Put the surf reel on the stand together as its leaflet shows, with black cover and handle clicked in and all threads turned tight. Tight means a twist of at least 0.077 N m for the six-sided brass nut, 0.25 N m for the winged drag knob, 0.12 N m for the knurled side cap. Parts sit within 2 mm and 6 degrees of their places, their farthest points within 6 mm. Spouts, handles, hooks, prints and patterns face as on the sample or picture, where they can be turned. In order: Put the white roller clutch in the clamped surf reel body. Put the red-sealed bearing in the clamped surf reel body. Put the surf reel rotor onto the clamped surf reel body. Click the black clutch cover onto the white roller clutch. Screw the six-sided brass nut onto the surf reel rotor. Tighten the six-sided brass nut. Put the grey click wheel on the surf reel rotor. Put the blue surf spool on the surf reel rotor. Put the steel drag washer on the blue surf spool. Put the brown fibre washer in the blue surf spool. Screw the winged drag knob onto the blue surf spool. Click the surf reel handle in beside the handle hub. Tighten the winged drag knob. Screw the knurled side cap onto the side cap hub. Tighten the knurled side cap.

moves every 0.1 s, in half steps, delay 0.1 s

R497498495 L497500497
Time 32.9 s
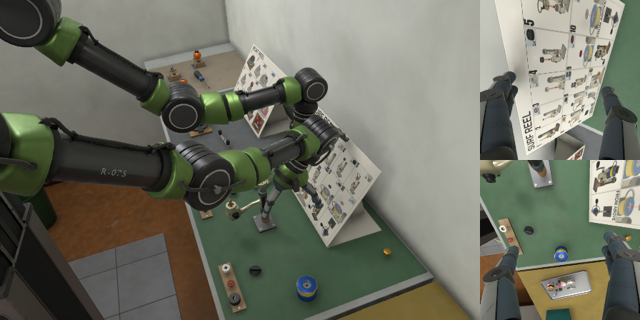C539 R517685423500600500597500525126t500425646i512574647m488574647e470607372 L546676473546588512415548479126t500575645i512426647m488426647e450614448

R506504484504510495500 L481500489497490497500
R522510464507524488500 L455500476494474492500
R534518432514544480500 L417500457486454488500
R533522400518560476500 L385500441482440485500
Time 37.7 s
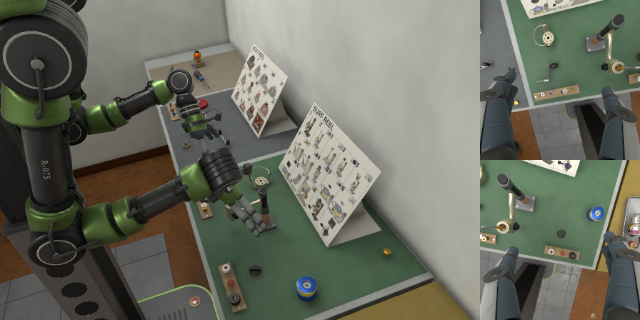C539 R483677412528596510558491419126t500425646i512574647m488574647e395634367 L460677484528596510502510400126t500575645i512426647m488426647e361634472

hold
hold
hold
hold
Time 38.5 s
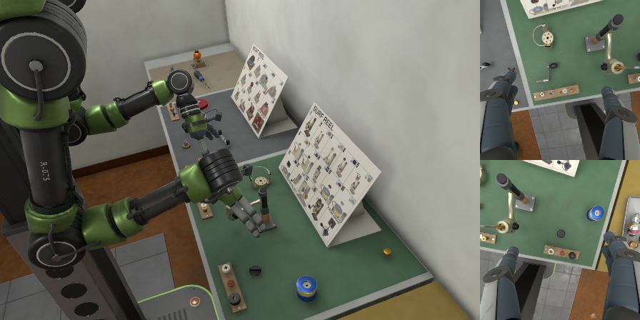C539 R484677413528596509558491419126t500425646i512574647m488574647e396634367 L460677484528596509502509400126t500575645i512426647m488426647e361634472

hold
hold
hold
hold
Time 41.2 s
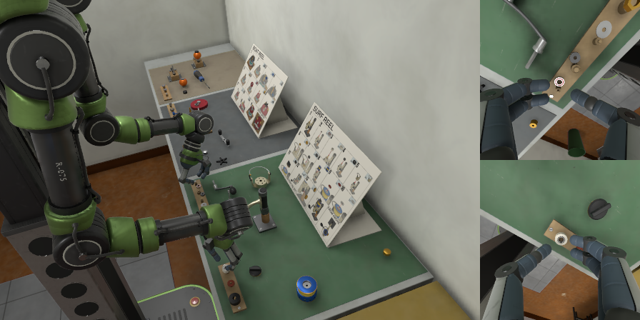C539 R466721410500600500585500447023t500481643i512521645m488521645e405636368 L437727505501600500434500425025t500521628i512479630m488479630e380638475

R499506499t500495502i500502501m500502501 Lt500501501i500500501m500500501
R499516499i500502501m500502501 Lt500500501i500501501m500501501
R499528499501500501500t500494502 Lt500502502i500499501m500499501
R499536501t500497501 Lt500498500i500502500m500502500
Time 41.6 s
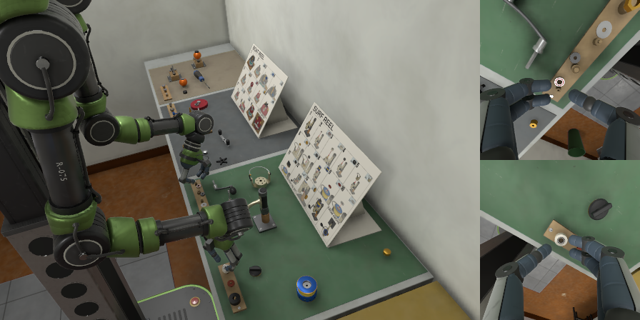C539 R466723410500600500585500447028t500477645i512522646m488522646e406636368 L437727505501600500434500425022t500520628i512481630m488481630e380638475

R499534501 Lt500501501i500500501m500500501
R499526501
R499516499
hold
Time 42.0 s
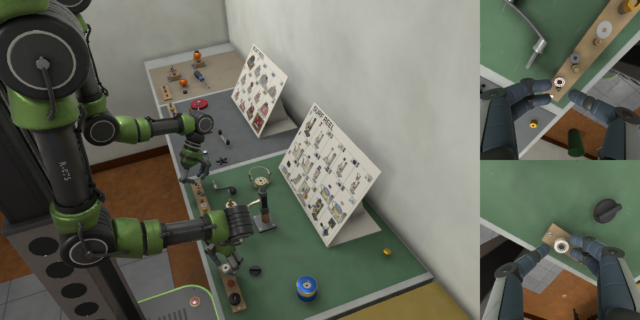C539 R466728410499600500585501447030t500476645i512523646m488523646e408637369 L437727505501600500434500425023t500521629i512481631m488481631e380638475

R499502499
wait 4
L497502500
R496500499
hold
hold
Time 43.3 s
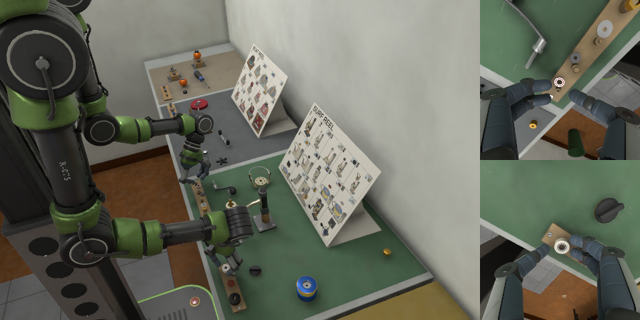C539 R466728410500600500585501447028t500477645i512522646m488522646e408637369 L436728505500600500434500425023t500521629i512481631m488481631e380638475

Rt500504500i500495500m500495500 L500536500501502501500
Rt500504500i500495500m500495500 L500532500
Rt500504500i500495500m500495500 L500522500
Rt500504500i500495500m500495500 L499512499
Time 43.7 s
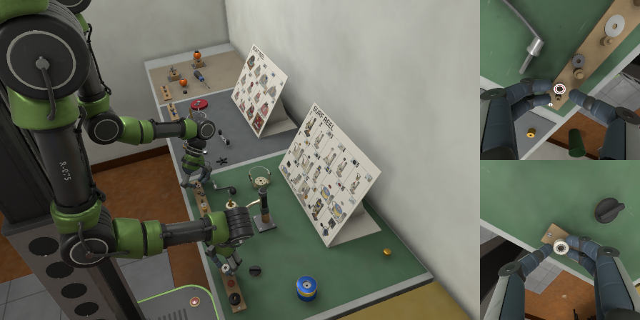C539 R466728410500600500585500447018t500482645i512516647m488516647e408637369 L437733505499600500433500426023t500521629i512481631m488481631e383638477

R497500500t500501500i500499500m500499500
Rt500504499i500497499m500497499
Rt500507497i500495497m500495497
Rt500508497i500493497m500493497 L497500500
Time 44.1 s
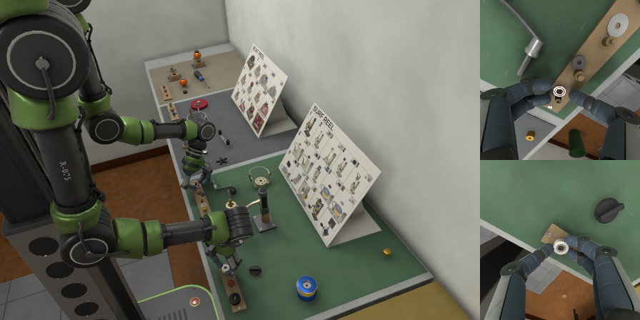C539 R466728410500600500585500447016t500483645i512516647m488516647e408637369 L437734505500600501433500426023t500521629i512481631m488481631e383638477

hold
Rt500507498i500493498m500492498
hold
R497496500 Lt500495501i500505500m500505500
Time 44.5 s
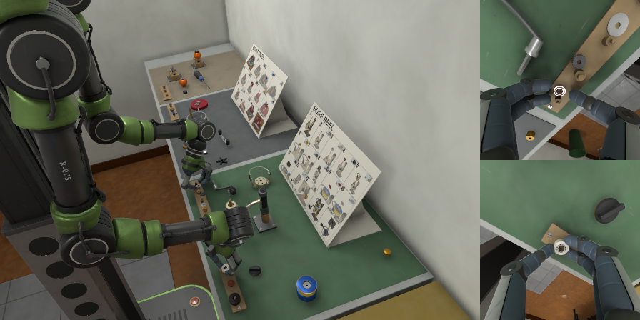C539 R466728410500600500585500447015t500484645i512515646m488515646e408637369 L437734505500600501433500426023t500521629i512481631m488481631e383638477

R497486500 L497502500
R497474500 Lt500495500i500506500m500506500
R497464500 Lt500494500i500506500m500506500
R499464499 L499502499t500494500i500506500m500506500
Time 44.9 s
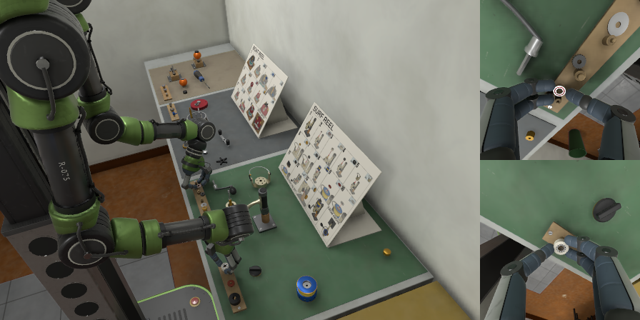C539 R466725410500600500585500447014t500483645i512515646m488515647e406637368 L437734506500600501433500426011t500515630i512487631m488487631e383638477

R499472499 Lt500495500i500506500m500503500
R500484500 Lt500499499i500501499m500502499
Lt500498498i500502498m500504497
R499498499 Lt500497497
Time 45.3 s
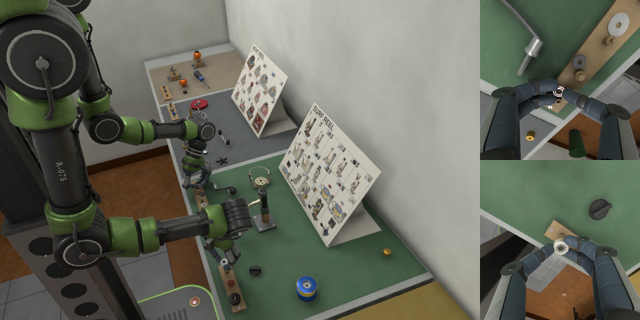C539 R466721410500600500585500447014t500483645i512515646m488515647e405636368 L437734505500600501433500426006t500512630i512489632m488488632e383638477

Lt500496498i500503498m500505497
hold
Lt500497499i500503498
Lt500496498i500504498
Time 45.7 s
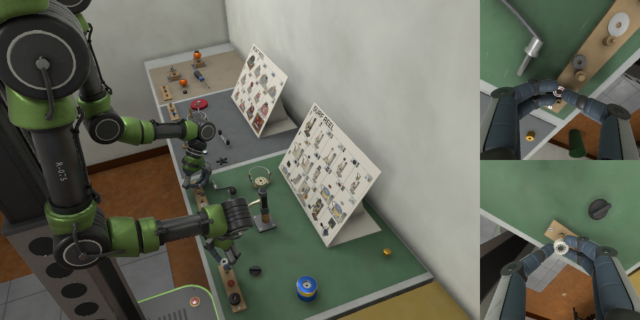C539 R466721410500600500585500447014t500483645i512515646m488515647e405636368 L437734505500600500433500426005t500510628i512490631m488488631e383638477

hold
L497500500
L497492500
L497482500
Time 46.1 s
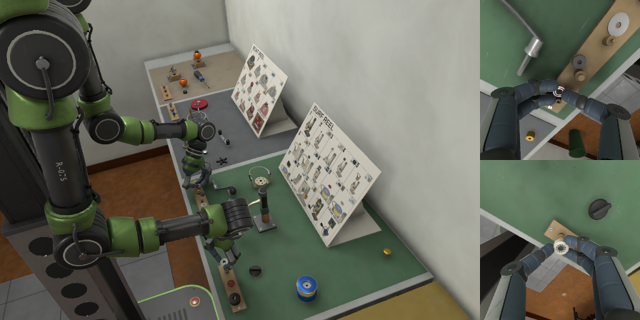C539 R466721410500600500585501447014t500483645i512515646m488515647e405636368 L437734506500600500433500426004t500510628i512490631m488488631e383638477

L499468499
L499462499
L499466499
L499476499
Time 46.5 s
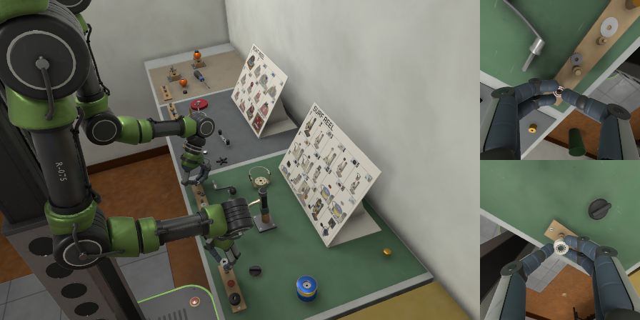C539 R466721410500600500585500447014t500483645i512515646m488515647e405636368 L437728505500600501433500426004t500510628i512490631m488488631e381638475

hold
hold
hold
hold
L511480477501492496500
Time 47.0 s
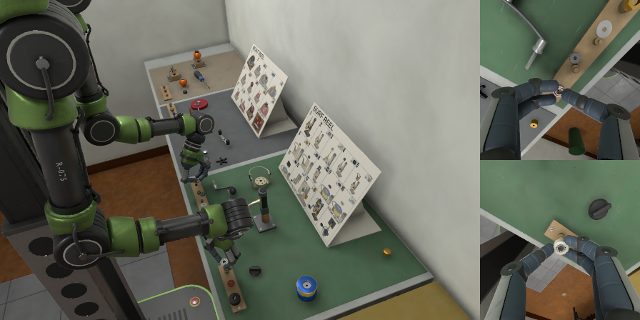C539 R466721410500600500585500447014t500483645i512515646m488515647e405636368 L437727505500600501433500426004t500510628i512490631m488488631e380638475

L526460453504482490500
L544434426503474489500
L555420408501470490500
L562410398499470496500
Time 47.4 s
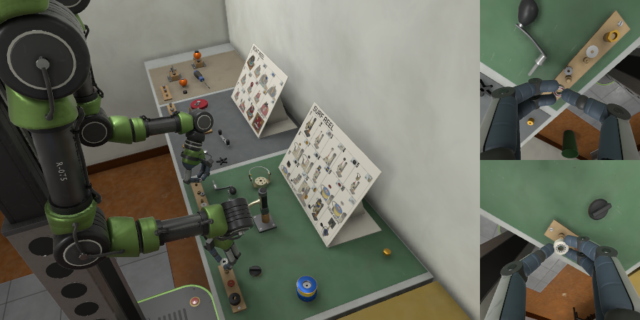C539 R466721410500600500585500447014t500483645i512515646m488515647e405636368 L443718496504600503443505418004t500510628i512490631m488488631e374637474

L566406394494470500500
L567404393493474504500
L567404393492476506500
L567406393494476506500
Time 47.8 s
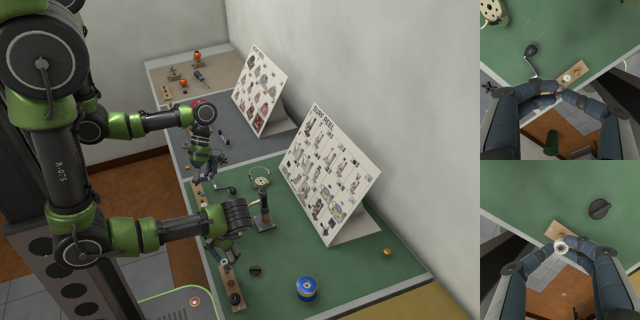C539 R466721410500600500585500447014t500483645i512515646m488515647e405636368 L454702478502600502456502410004t500511628i512490631m488488631e375637478

L567408390496474504500
L569422388497472503500
L569438388496472501500
L562460401497476500500
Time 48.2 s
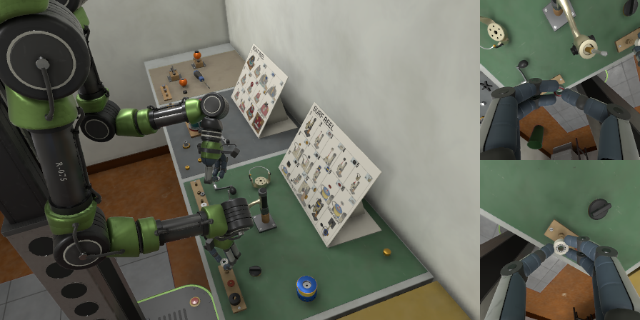C539 R466721410500600500585500447014t500483645i512515646m488515647e405636368 L466688460500600501471501404004t500511628i512490631m488488631e384638481

L549478420497480500500
L530492449
L514498474499492499500
hold
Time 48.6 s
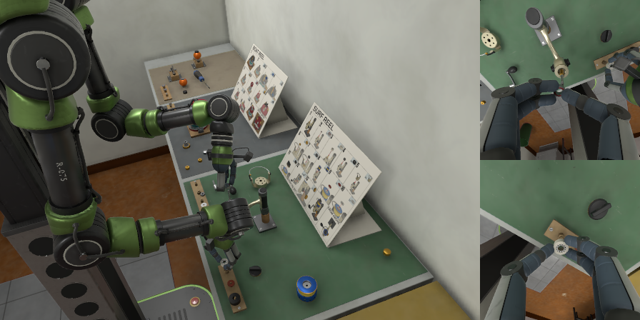C539 R466721410499600500585501447014t500483645i512515646m488515647e405636368 L472685449499600500479500402004t500511628i512490631m488488631e390638480

hold
hold
L497510500
L497520500
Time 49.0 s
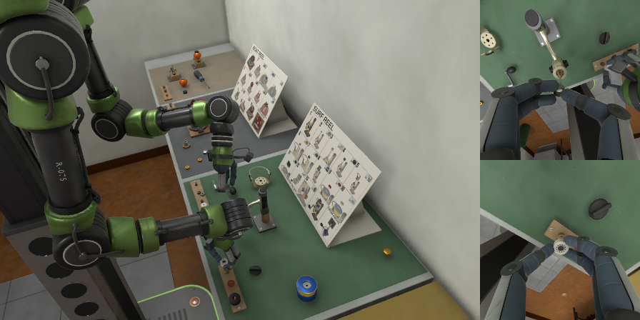C539 R466721410500600500585500447014t500483645i512515646m488515647e405636368 L473686449500600500480500402004t500511628i512490631m488488631e390638480

L497526500
L497522500
L499514501
hold
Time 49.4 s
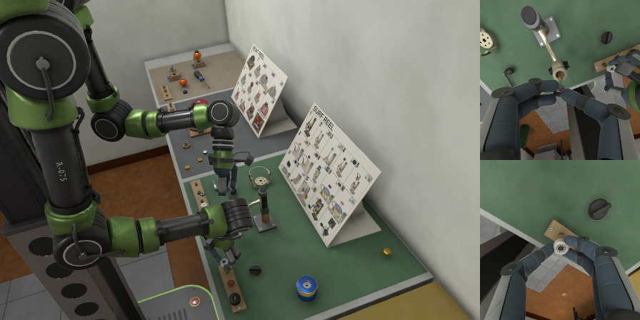C539 R466721410500600500585501447014t500483645i512515646m488515647e405636368 L473689449500600500480500402004t500511628i512490631m488488631e390638480

hold
L499500499
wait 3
L497520500t500495497i500503499m500505498
L497536500
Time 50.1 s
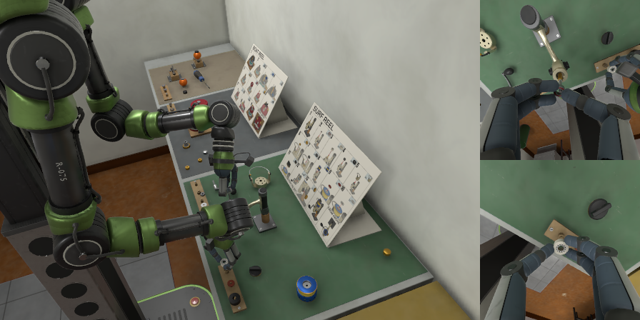C539 R466721410500600500585501447014t500483645i512515646m488515647e405636368 L473690449500600500480500402004t500510628i512490631m488488631e390638480

L497546500
L499540499
L497532500
L499526499
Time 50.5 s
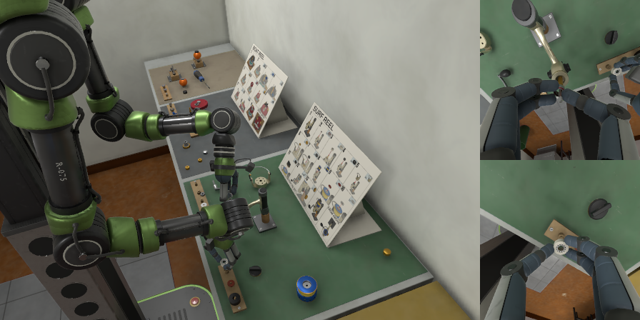C539 R466721410500600500585501447014t500483645i512515646m488515647e405636368 L473696449500600500480500402004t500510628i512490631m488488631e390638480

L497518500
Lt500496498
hold
Lt500495497m500506497
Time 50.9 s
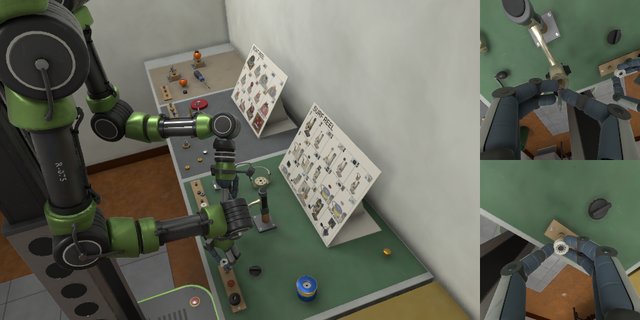C539 R466721410500600500585501447014t500483645i512515646m488515647e405636368 L473699449500600500480500402004t500511628i512491631m488488631e390638480

hold
hold
Lt500497498i500501499m500503498
L497498500t500499500i500501500m500500501
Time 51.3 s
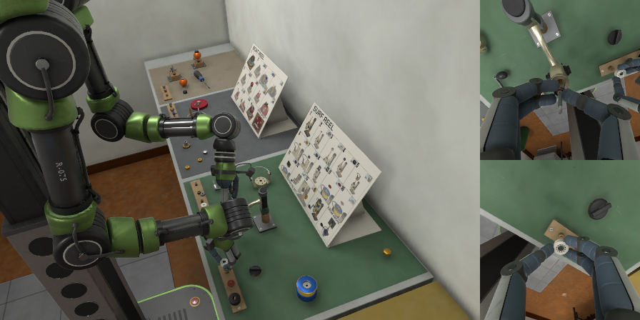C539 R466721410500600500585501447014t500483645i512515646m488515647e405636368 L473699449500600500480500402004t500511628i512491631m488488631e390638480

Lt500502500i500498500m500498500
Lt500503500i500497500m500497500
Lt500505500i500495500m500495500
L499498499t500506500i500492500m500494500
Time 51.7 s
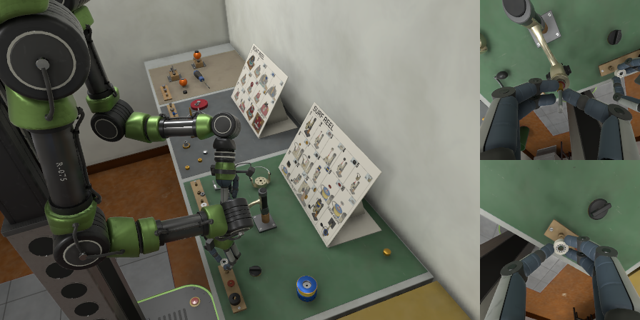C539 R466721410500600500585501447014t500483645i512515646m488515647e405636368 L473699449500600500480500402008t500513629i512489631m488487632e390638480

L499484499m500496499
L499464499t500503501
L497444500
L497432500
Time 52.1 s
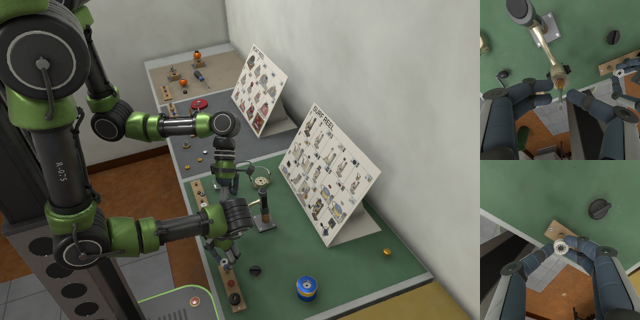C539 R466721410500600500585501447014t500483645i512515646m488515647e405636368 L473697449500600500480500402019t500518629i512482631m488482631e390638480

L497430500
L497436500
L497456500
hold
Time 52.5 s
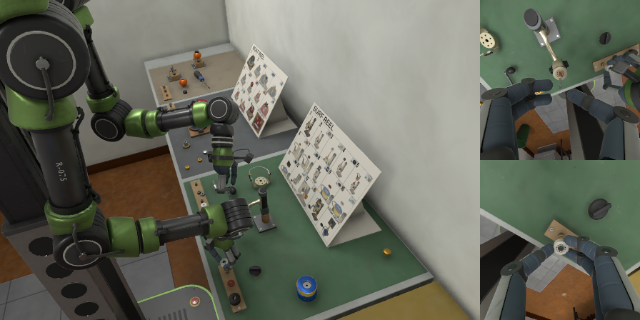C539 R466721410500600500585501447014t500483645i512515646m488515647e405636368 L473684449500600500480500402020t500519630i512482631m488482631e390638480

hold
hold
hold
Lt500503502i500498502m500498502
Lt500515512i500487511m500486511
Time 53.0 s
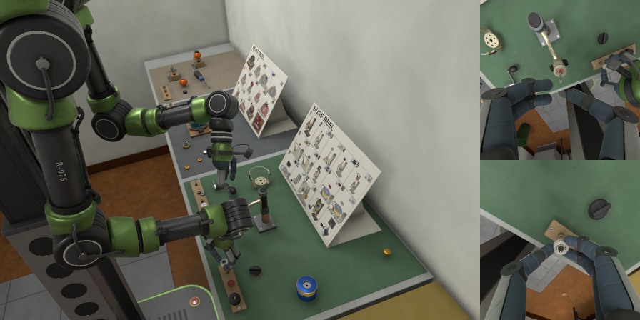C539 R466721410500600500585501447014t500483645i512515646m488515647e405636368 L473682449500600500480500402021t500519630i512482631m488482631e390638480

Lt500535517i500466517m500466517
Lt500547514i500457514m500457514
Lt500540505i500462506m500462506
Li500478500m500478500
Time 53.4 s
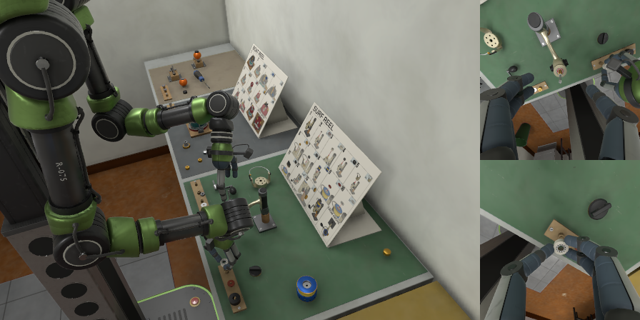C539 R466721410500600500585501447014t500483645i512515646m488515647e405636368 L473682449500600500480500402108t500565648i512439649m488439649e390638480

Lt500510498i500487498m500487498
Li500493498
hold
R499486507 L497500517500510497500t500492499i500507499m500508499
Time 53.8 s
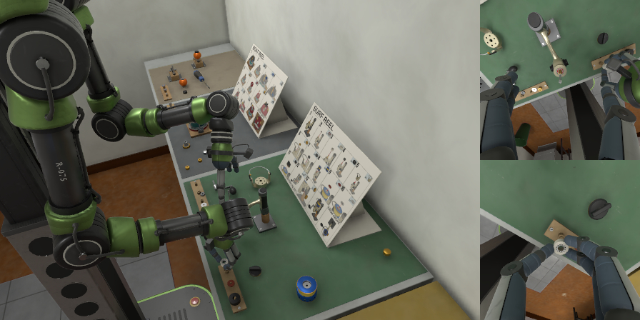C539 R466721410500600500585501447014t500483645i512515646m488515647e405636368 L473682449500600500480500402126t500575646i512427647m488427647e390638480

R500460520 L497500550500528497500t500488500i500511500m500511500
R504428537 L494500581500542486500i500511500m500511500
R507402551 L493502599501546467500t500489500i500511500m500510500
R505386561 L492506603506548453500t500494500i500502500m500501500
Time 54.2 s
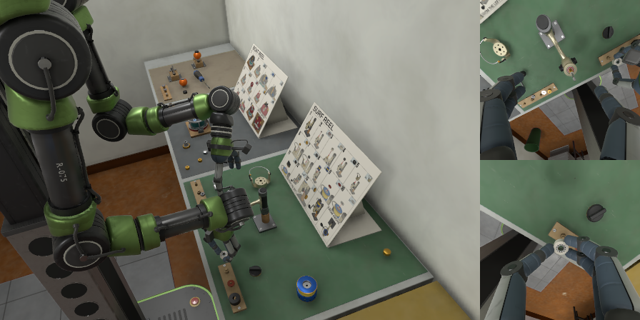C539 R467711415500600500585500447014t500483645i512515646m488515647e406636367 L473682460507600498462501408105t500562646i512440647m488440647e388638481

R505376564t500508497i500494499m500492497 L492508603514552445500i500502500m500502500
R506378572501500499500 L498514600527566449500t500499500i500502500m500502500
R510388582503502497500 L505524596542578454500t500496500i500504500
R513412599 L517534592552592466500m500503500
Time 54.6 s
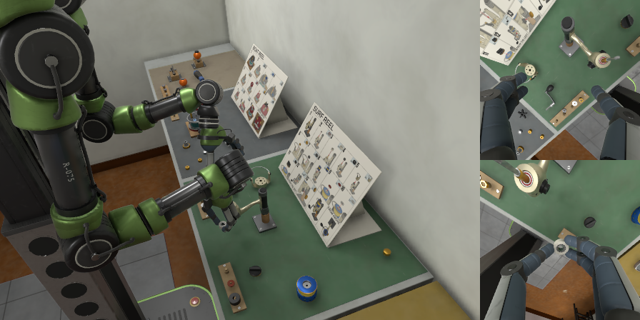C539 R468691427501600500585500447014t500484645i512515647m488515647e411637367 L473684477537593502436527428098t500558646i512443647m488443647e377638479

R516442610500500500500 L527544584559604479500i500504500m500504500
R515470609 L537552577559612496500t500501500i500499500m500499500
R512488595 L544560570554614513500t500497500i500502500m500502500
R508496566 L549566561546610527500t500499500
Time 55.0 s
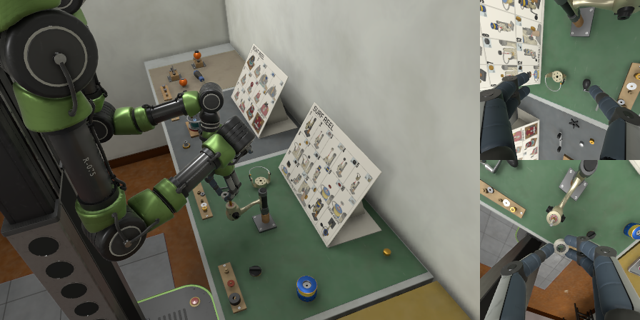C539 R471683445501600500585499447014t500484645i512515647m488515647e423638375 L479693491546589504412546489093t500555646i512445647m488444647e382638480

L555570550536602540500t500498500
R500500511 L559572543526590550500t500494500i500505500m500504500
L561570534517576560500t500499500i500500499m500500499
L560568533510568559500t500502500m500500499
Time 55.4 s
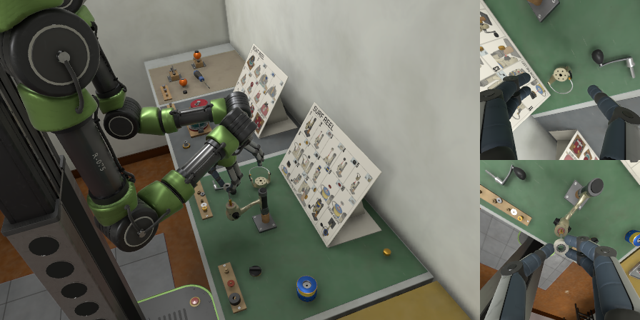C539 R472683449501600500585499447014t500484645i512515647m488515647e426638378 L487704498526597500412524540086t500551646i512448647m488447647e397638481

L557568530508568544500i500498500m500499500
L546560527505574527500
L527540518503582511500
L509518508503586503500
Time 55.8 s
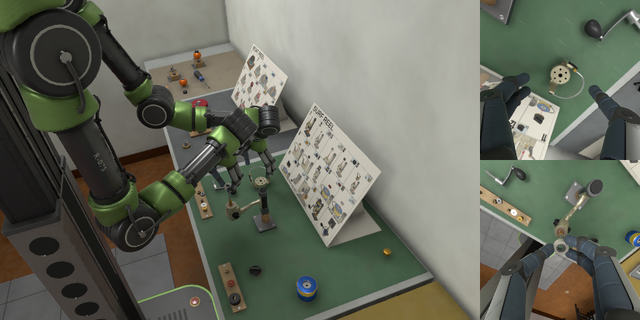C539 R472683449501600500585500447014t500484645i512515647m488515647e425638378 L496716504500600499437501578091t500554646i512447647m488446647e424632483

L497504500501588499500
R496500499 L496500499501588499500
L499500499501586499500
L499502499501586499500
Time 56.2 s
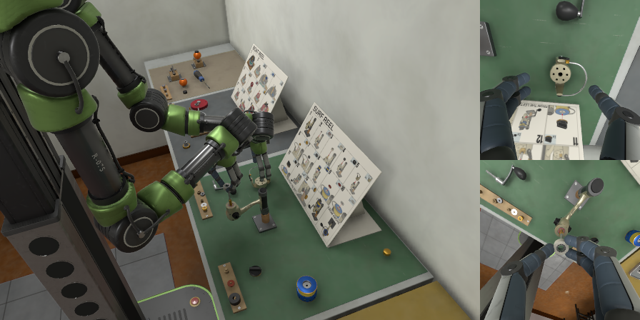C539 R472683449501600500585500447014t500484645i512515647m488515647e425638378 L496716504500600499477501597091t500554646i512447647m488447647e418634482

L499500499501586499500
L496500499501588499500
Ri500493497 L496498499501588499500
L494500500501588499500
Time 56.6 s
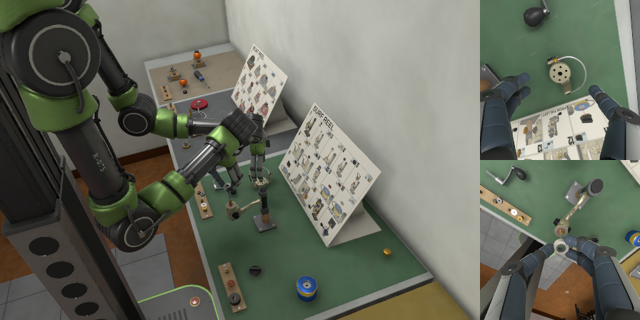C539 R472683449501600500585500447014t500484645i512515647m488515647e425638378 L496716504500600500534500594091t500554646i512447647m488447647e406637482

L497500500500586500500
L497500500500586500500
L500500500500586500500
L497500500500582497500
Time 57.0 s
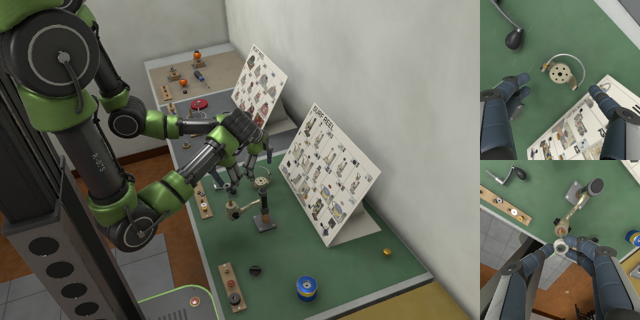C539 R472683449501600500585500447014t500483645i512515647m488515647e425638378 L496716504499600500575501566091t500554646i512447647m488447647e399638482

L499500501500572497500
L497500500500556497500
L499498501501534499500
hold
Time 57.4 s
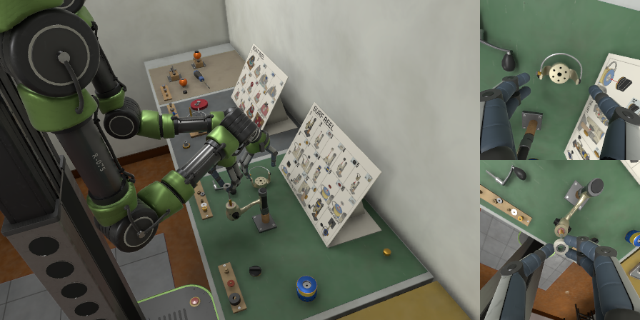C539 R472683449501600500585500447014t500483645i512515647m488515647e425638378 L496716504500600500593500537091t500554646i512447647m488447647e397638482

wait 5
L497500497
hold
hold
L496500499
hold
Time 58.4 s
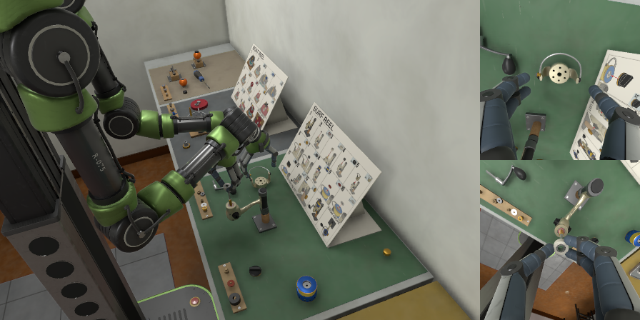C539 R472683449501600500585500447014t500483645i512515647m488515647e425638378 L496716504500600500594500533091t500554646i512447647m488447647e396638482

hold
hold
R499510499499500501500 L499508499
R500518497 L499520499
R500524497 L497534500
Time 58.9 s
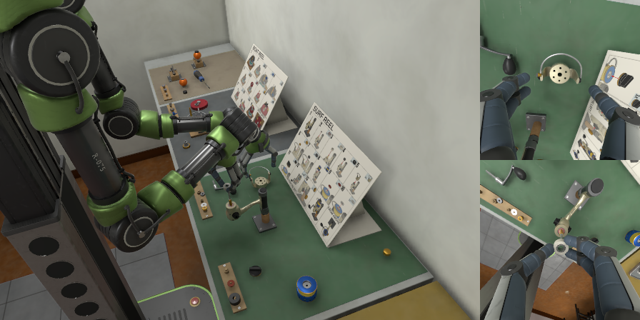C539 R472683449500600500585500447014t500483645i512515647m488515647e426638378 L496717504500600500594500533091t500554646i512447647m488447647e396638482

R500522497 L497546500499500501500
L497548500
R499508499 L499544499
L499534499
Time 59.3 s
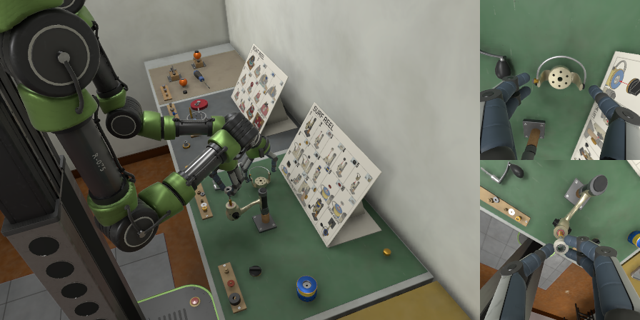C539 R472687449500600500585500447014t500483645i512515647m488515647e426638378 L496724504500600500594500533091t500554646i512447647m488447647e399638483

L499522499
hold
L497504500
hold
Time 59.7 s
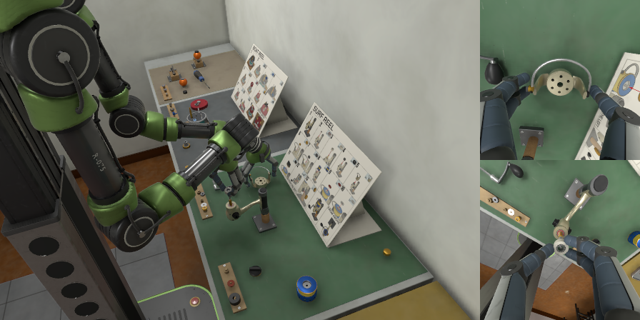C539 R472687449500600500585500447014t500483645i512515647m488515647e426638378 L496728504500600500594500533091t500554646i512447647m488447647e400638483

hold
R499522499 L499502499t500496500i500505500m500504500
R499544499
R499552499 Lm500504500
R497546500 Lt500496500i500505500m500505500
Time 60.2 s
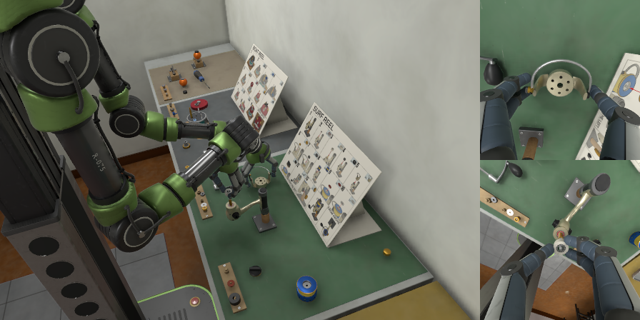C539 R472691449500600500585500447014t500483645i512515647m488515647e425638378 L496728504500600500594500533084t500551646i512450647m488450647e400638483

R497542500 Lt500496500i500505500
R497542500 Li500505500m500505500
R497532497 Lt500496500i500505500m500505500
Lt500496500i500505500m500505500
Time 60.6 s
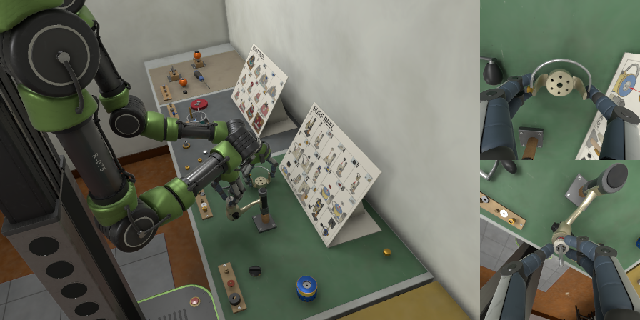C539 R472698449500600500585500447014t500483645i512515647m488515647e426638378 L496728504500600500594500533075t500548646i512456647m488454647e400638483

Lt500496500i500505500m500505500
Lt500501500i500499500m500501500
Lt500497500i500502500m500502500
Lt500493500i500505500m500504500
Lt500490499i500508499m500506499
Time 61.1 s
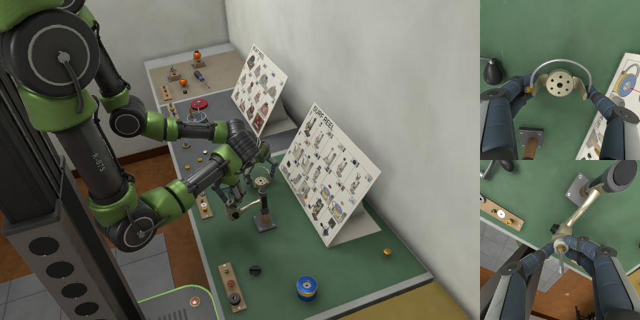C539 R472700449500600500585500447014t500483645i512515647m488515647e425638378 L496728504500600500594500533071t500546646i512457647m488457647e400638483

Lm500507499
Rt500504499i500497499m500496499 L497496500t500491499i500509499m500508499
R497498500t500501500i500499500m500499500 L497486500
Rt500498500i500501500m500502500 L497472500m500508500
